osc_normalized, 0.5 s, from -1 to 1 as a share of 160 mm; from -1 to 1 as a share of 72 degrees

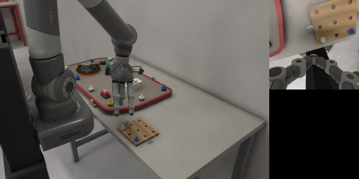R 304 17 988, -19 -6 -98, -21 -97 10, 5, tips 0 -16 175, 30 99 174, 0 13 177, -30 99 175. Base. Camera -52 -757 1516, 43 76 -48, 86 -50 -2

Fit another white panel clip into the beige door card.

[-0.037, 0.570, 0.009, -0.001, 0.004, 0.280, 1.00, 0.000, 0.000, 0.000, 0.000, -0.016, 0.007, 0.000, 0.000, 0.000, 0.000, 0.000, 0.000, 0.000, 0.000, 0.000]
